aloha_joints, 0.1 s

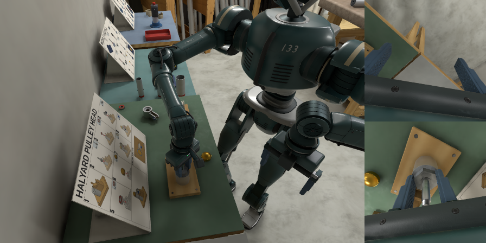R joints 82 12 -95 79 -97 82 -28, 486 -11 88, 0 -1 -100, 100 10 0, 35. L joints 91 66 -84 128 -85 95 -118, 350 248 214, -1 -1 -100, 0 100 -1, 110. Torso joints 411. Base. Camera 773 333 746, -46 -55 -69, -75 66 -2
[1.596, 1.151, -1.466, 2.230, -1.476, 1.663, -2.058, 1.00, 1.425, 0.214, -1.656, 1.375, -1.690, 1.438, -0.495, 0.32, 0.411, 0.000, 0.000, 0.000]

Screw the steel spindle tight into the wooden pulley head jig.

[1.596, 1.150, -1.466, 2.230, -1.476, 1.663, -2.057, 1.00, 1.416, 0.214, -1.643, 1.366, -1.697, 1.446, -0.197, 0.00, 0.411, 0.000, 0.000, 0.000]
